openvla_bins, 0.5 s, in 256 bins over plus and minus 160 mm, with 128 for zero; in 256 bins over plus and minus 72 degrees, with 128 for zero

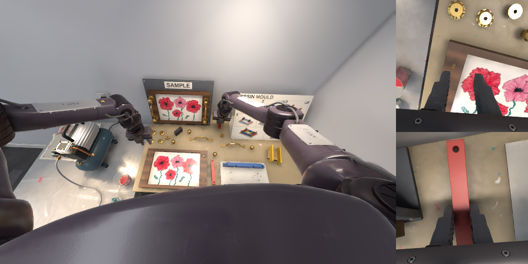R 151 -72 914, 3 29 96, 99 10 -6, 19. L -283 57 721, 0 52 85, 99 -11 7, 30. Base. Camera 791, 0 -52 -86

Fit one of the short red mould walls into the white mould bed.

129 121 115 128 128 128 1 128 128 128 128 128 128 69 128 128 128
